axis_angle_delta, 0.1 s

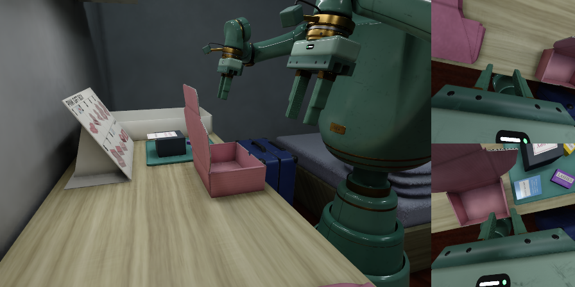R 421 -246 250, 25 0 -97, 0 -100 0, 32. L 418 220 270, 25 0 -97, 1 -100 1, 44. Base. Camera 672 595 355, -25 -92 -30, -97 26 -1

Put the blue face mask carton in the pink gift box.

right position: 0.0 -0.3 -0.1; rotation: 1.00 -0.07 0.07 0.2
left position: 0.0 -0.3 0.1; rotation: 1.00 0.02 0.02 0.2
base: 0.0 -3.0 0.0
